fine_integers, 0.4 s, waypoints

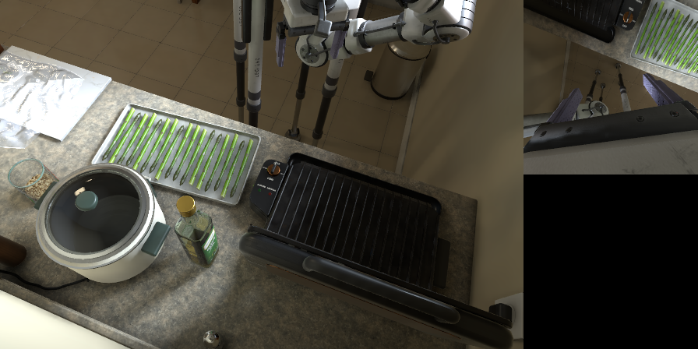R 463 -128 1231, 0 0 -100, 0 -100 0, 110. Base. Camera 1009 -377 1756, -47 14 -87, 24 97 3
46330,-12769,123116,31411,-8,4,11000,0,0,0

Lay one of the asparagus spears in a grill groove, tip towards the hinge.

46772,-13731,122272,31400,817,-3,9700,41,-2,1
